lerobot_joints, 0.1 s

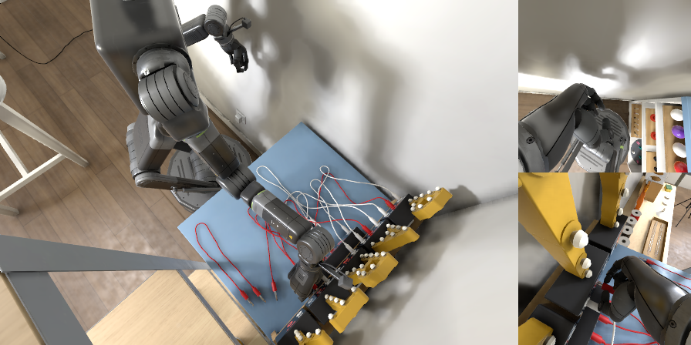R joints 17 19 58 88 -26 -90 94, 246 -711 100, 43 -23 -87, -82 -50 -27, 7, tips 14 32 104, 18 62 108, 7 45 62, -10 43 56, -22 42 51. L joints -16 12 -18 141 5 -100 89, 261 114 110, 3 -64 -77, -54 -66 52, 8, tips 18 -31 106, 18 -63 108, 7 -44 74, -10 -41 66, -21 -39 60. Torso joints 362. Base. Camera 77 -608 940, 13 33 -94, 96 -30 3
{"right_j1.pos": 16.8, "right_j2.pos": 19.4, "right_j3.pos": 58.1, "right_j4.pos": 88.0, "right_j5.pos": -26.1, "right_j6.pos": -90.4, "right_j7.pos": 93.9, "right_grip.pos": 7, "right_thumb_x.pos": 13.7, "right_thumb_y.pos": 32.2, "right_thumb_z.pos": 104.3, "right_index_x.pos": 18.2, "right_index_y.pos": 62.4, "right_index_z.pos": 108.3, "right_middle_x.pos": 6.6, "right_middle_y.pos": 45.2, "right_middle_z.pos": 62.3, "right_ring_x.pos": -10.2, "right_ring_y.pos": 42.9, "right_ring_z.pos": 55.8, "right_little_x.pos": -22.0, "right_little_y.pos": 42.2, "right_little_z.pos": 50.7, "left_j1.pos": -15.6, "left_j2.pos": 12.0, "left_j3.pos": -17.9, "left_j4.pos": 140.6, "left_j5.pos": 4.9, "left_j6.pos": -100.2, "left_j7.pos": 88.7, "left_grip.pos": 8, "left_thumb_x.pos": 17.5, "left_thumb_y.pos": -30.7, "left_thumb_z.pos": 106.3, "left_index_x.pos": 18.2, "left_index_y.pos": -63.0, "left_index_z.pos": 108.2, "left_middle_x.pos": 6.5, "left_middle_y.pos": -43.7, "left_middle_z.pos": 73.7, "left_ring_x.pos": -9.8, "left_ring_y.pos": -40.6, "left_ring_z.pos": 65.9, "left_little_x.pos": -21.3, "left_little_y.pos": -38.8, "left_little_z.pos": 59.5, "t1.pos": 361.6, "forward.pos": 0.0, "left.pos": 0.0, "turn_left.pos": 0.0}

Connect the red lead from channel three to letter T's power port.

{"right_j1.pos": 16.0, "right_j2.pos": 18.0, "right_j3.pos": 58.3, "right_j4.pos": 90.4, "right_j5.pos": -26.3, "right_j6.pos": -91.2, "right_j7.pos": 93.5, "right_grip.pos": 7, "right_thumb_x.pos": 13.7, "right_thumb_y.pos": 32.7, "right_thumb_z.pos": 104.5, "right_index_x.pos": 17.8, "right_index_y.pos": 62.4, "right_index_z.pos": 108.5, "right_middle_x.pos": 6.6, "right_middle_y.pos": 44.7, "right_middle_z.pos": 63.8, "right_ring_x.pos": -10.3, "right_ring_y.pos": 42.5, "right_ring_z.pos": 56.7, "right_little_x.pos": -21.6, "right_little_y.pos": 42.2, "right_little_z.pos": 50.6, "left_j1.pos": -15.6, "left_j2.pos": 12.0, "left_j3.pos": -17.9, "left_j4.pos": 140.6, "left_j5.pos": 4.9, "left_j6.pos": -100.1, "left_j7.pos": 88.7, "left_grip.pos": 8, "left_thumb_x.pos": 18.0, "left_thumb_y.pos": -30.7, "left_thumb_z.pos": 106.1, "left_index_x.pos": 18.2, "left_index_y.pos": -63.7, "left_index_z.pos": 108.2, "left_middle_x.pos": 6.5, "left_middle_y.pos": -43.0, "left_middle_z.pos": 73.7, "left_ring_x.pos": -9.9, "left_ring_y.pos": -40.3, "left_ring_z.pos": 65.2, "left_little_x.pos": -21.1, "left_little_y.pos": -38.8, "left_little_z.pos": 59.7, "t1.pos": 361.6, "forward.pos": 0.0, "left.pos": 0.0, "turn_left.pos": 0.0}
